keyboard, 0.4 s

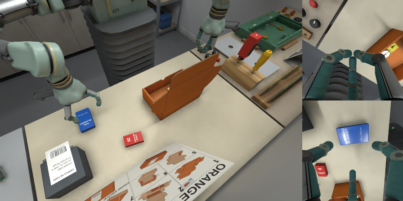R -257 474 276, 1 100 0, 17 -1 98, 94, tips 0 -55 147, 47 28 147, -48 28 147. L 251 423 567, 0 100 0, 24 0 -97, 6, tips 0 11 147, 9 -5 147, -9 -5 147. Base. Camera 578, 1 84 55, 100 -1 0

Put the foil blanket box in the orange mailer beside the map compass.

R> a19 f1 s8 q4 z2
